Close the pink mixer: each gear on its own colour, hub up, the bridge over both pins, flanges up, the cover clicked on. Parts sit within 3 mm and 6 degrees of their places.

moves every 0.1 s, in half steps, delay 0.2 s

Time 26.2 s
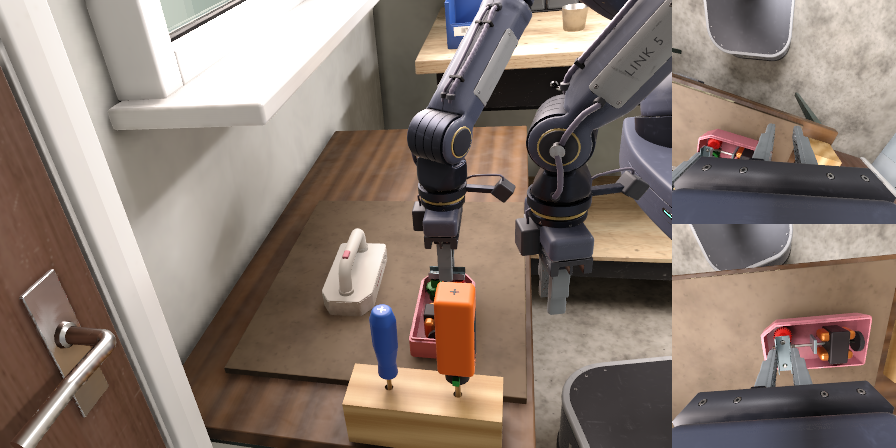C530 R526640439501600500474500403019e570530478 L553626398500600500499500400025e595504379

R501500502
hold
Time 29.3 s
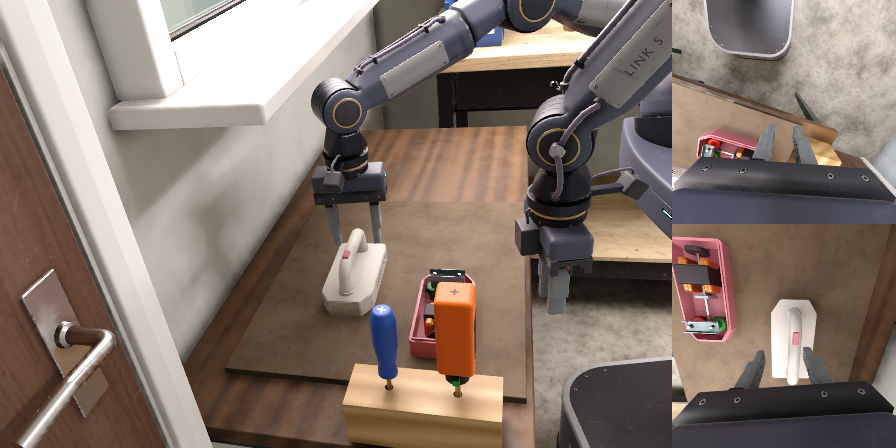C530 R491630454500600500401500517054e563546478 L553626398500600500499500400025e595504379

hold
R503498501
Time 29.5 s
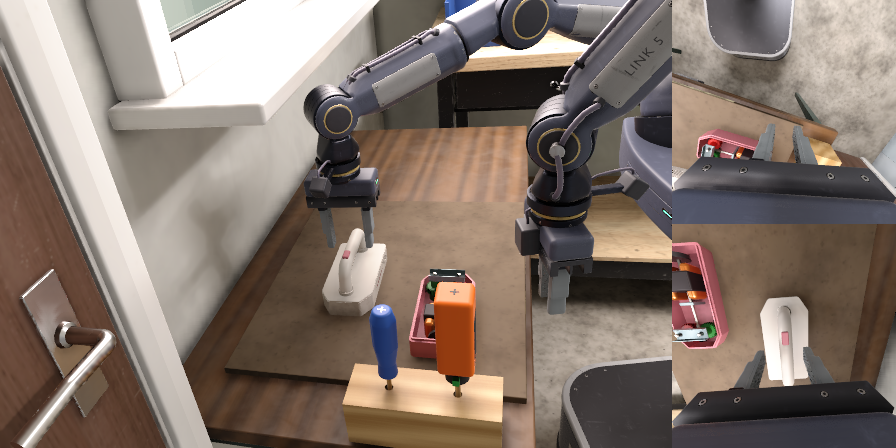C530 R488632456501600500403501523054e561552478 L553626398500600500499500400025e595504379

hold
hold
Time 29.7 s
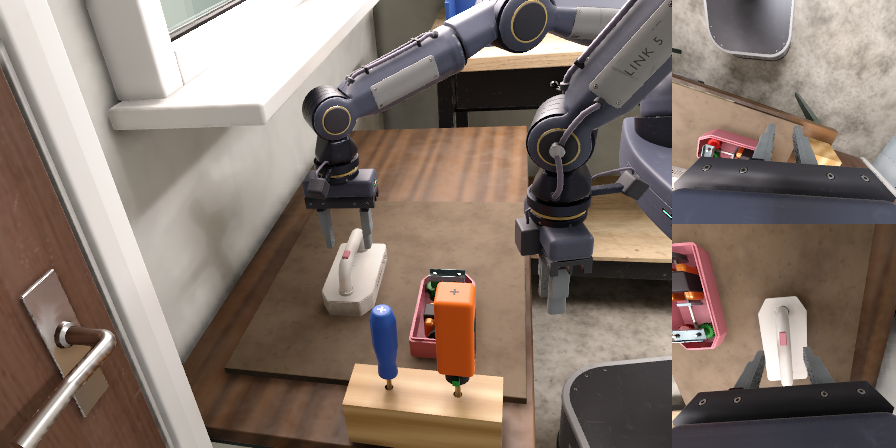C530 R488632456501600500403501523054e560553478 L553626398500600500499500400025e595504379

R501514502
R501528502501502502500
R502532503
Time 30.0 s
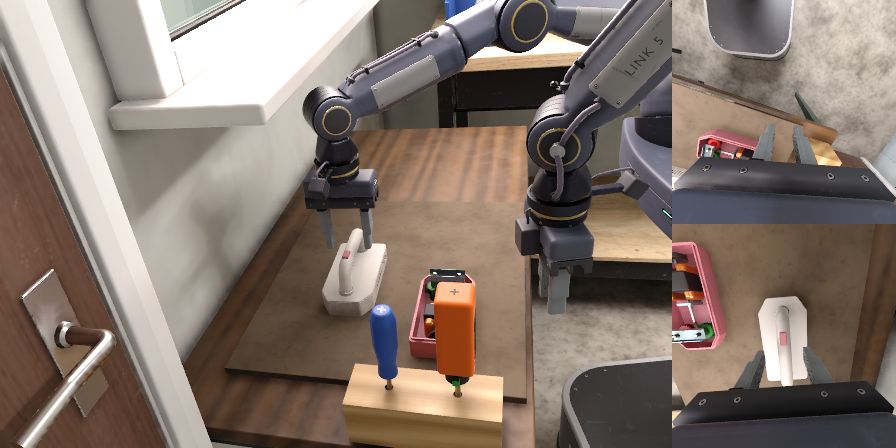C530 R488632456501600500403501523054e560553478 L553626398500600500499500400025e595504379

R503526501
R504516502
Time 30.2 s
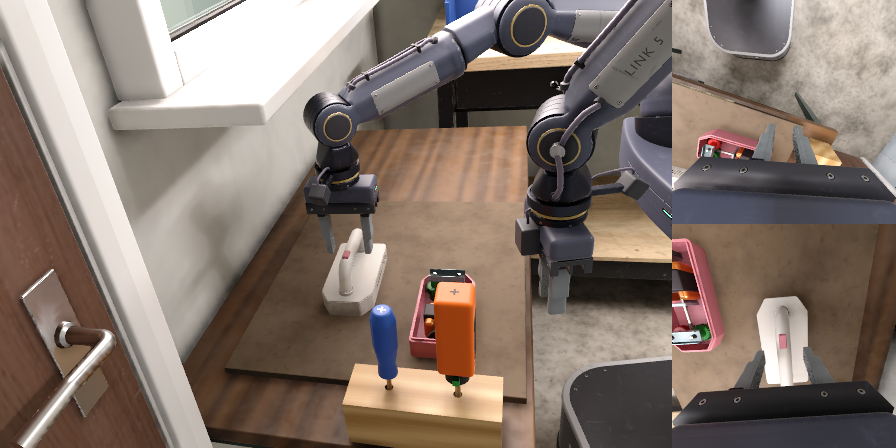C530 R488635456500600500403500523054e560555478 L553626398500600500499500400025e595504379

hold
hold
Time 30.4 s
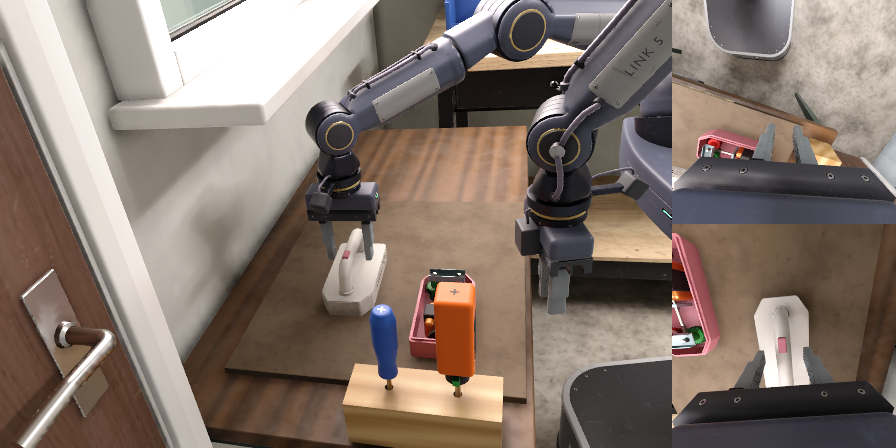C530 R488639456500600501403500523054e560557478 L553626398500600500499500400025e595504379

R501498502498500501460
R503498501498500501460
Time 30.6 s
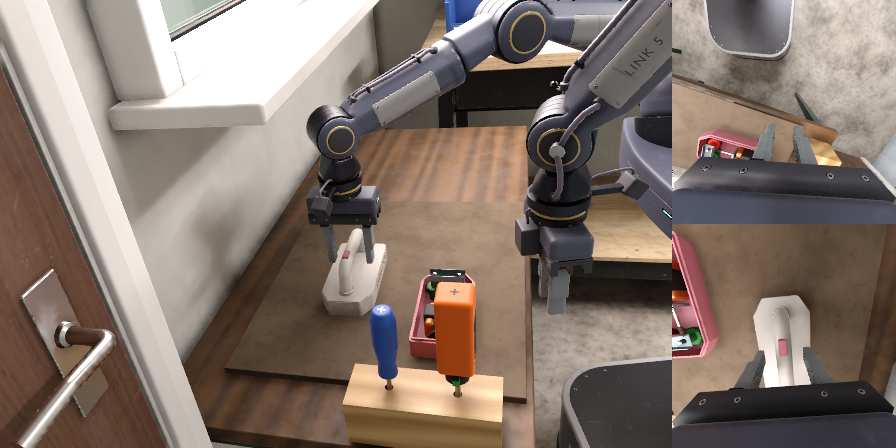C530 R488640456500600501403500523054e560557478 L553626398500600500499500400025e595504379

R503498501500500500460
hold
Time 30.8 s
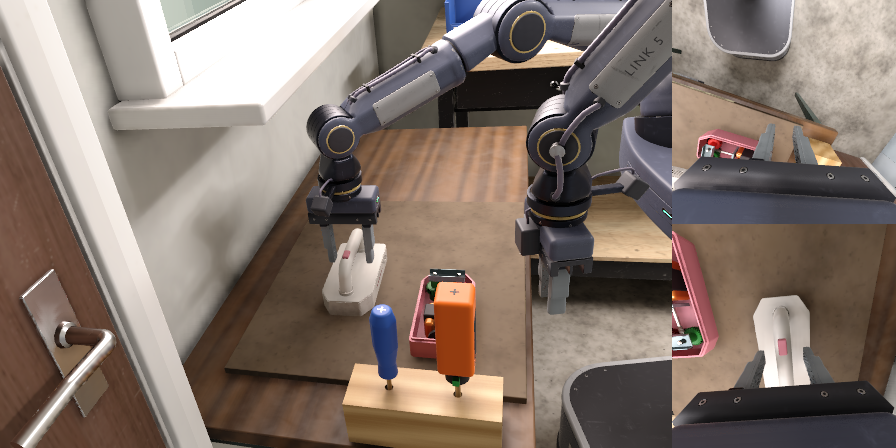C530 R488640456500600500403500523054e560557478 L553626398500600500499500400025e595504379

R503498501500500500462
R501498502
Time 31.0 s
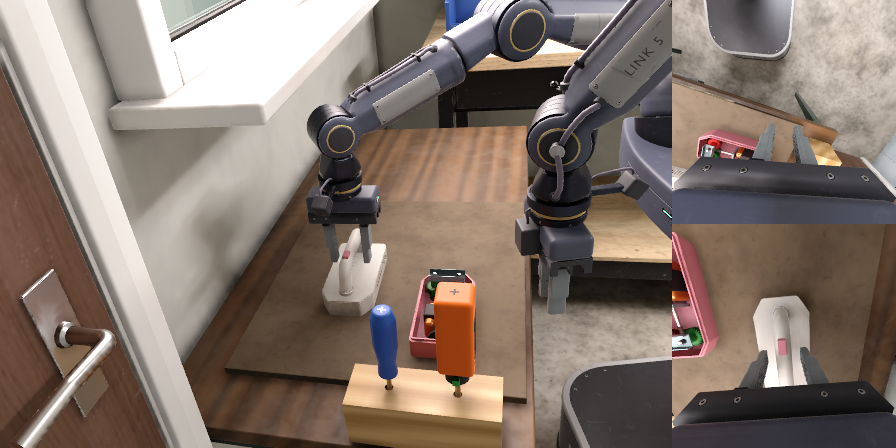C530 R488639456500600500403500523038e560557478 L553626398500600500499500400025e595504379

hold
hold
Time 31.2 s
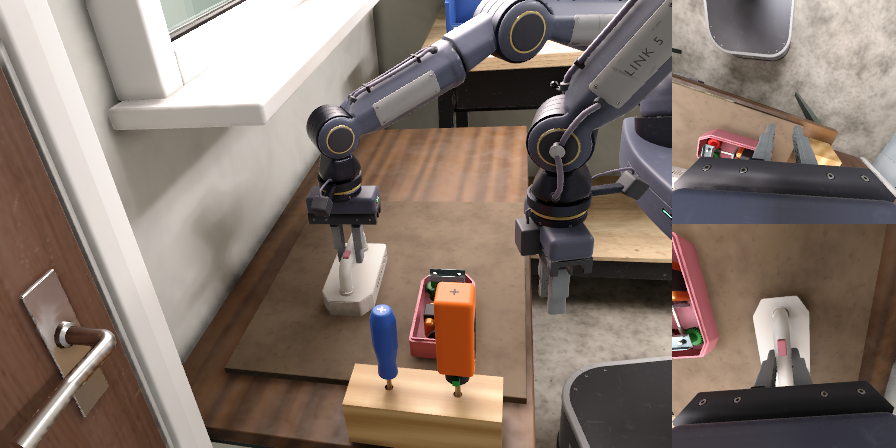C530 R488640456500600500403500523019e560557478 L553626398500600500499500400025e595504379

hold
hold
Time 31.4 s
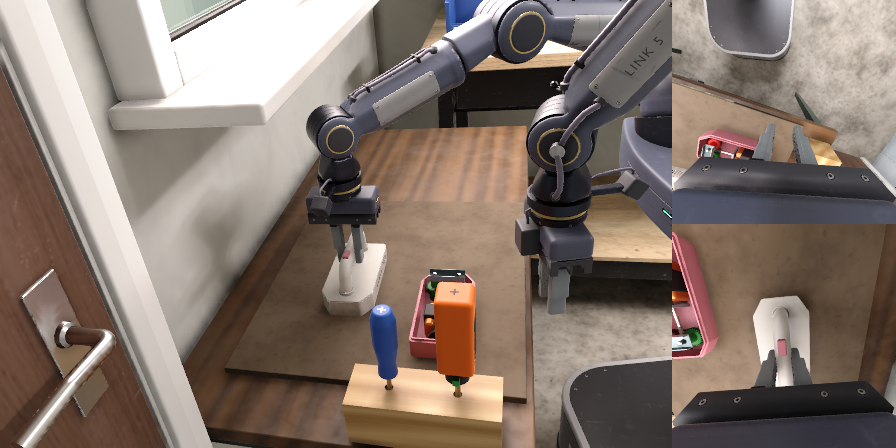C530 R488640456500600500403500523018e560557478 L553626398500600500499500400025e595504379

R504478500500498500500
R509460495500492500500
R514458489500474500500
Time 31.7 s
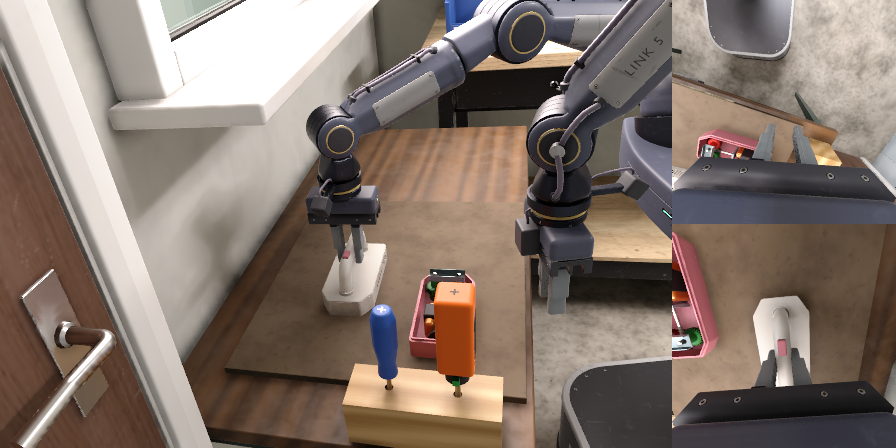C530 R488640456500600500403500523018e560557478 L553626398500600500499500400025e595504379

R520468483500454500500
R519476482500444500500
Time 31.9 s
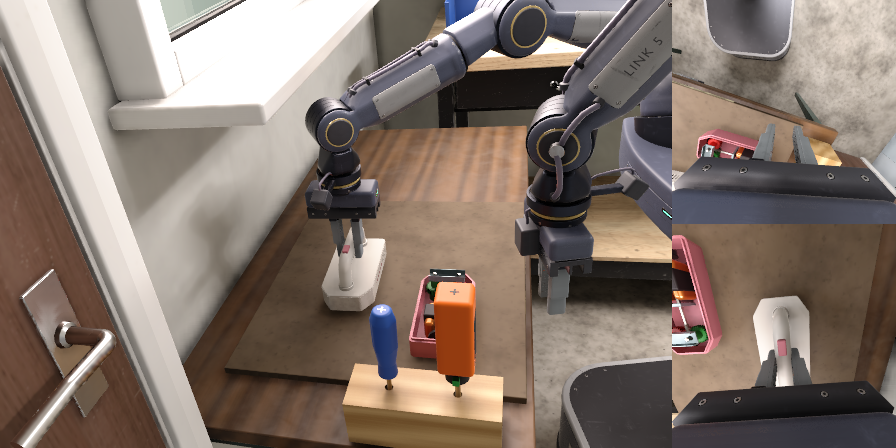C530 R488637455500600500402500522018e560554478 L553626398500600500499500400025e595504379

R516480484500440500500
R514482485499440498500
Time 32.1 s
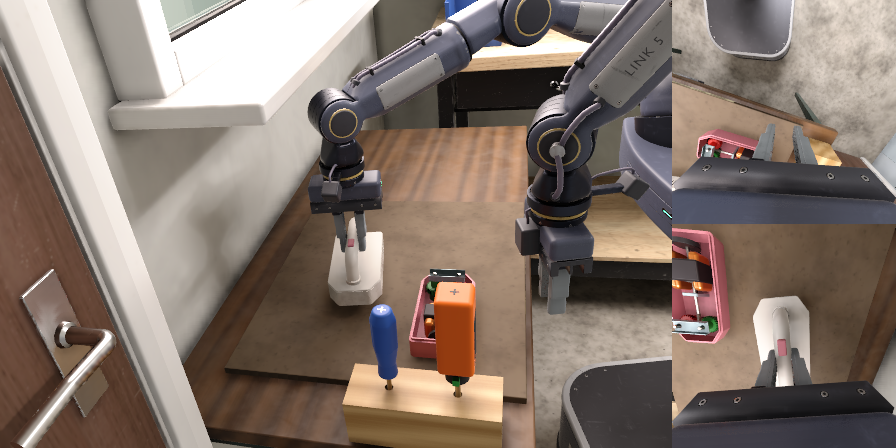C530 R490632453500600500400500504018e562550478 L553626398500600500499500400025e595504379

R513480487500440500500
R513480487500440500500
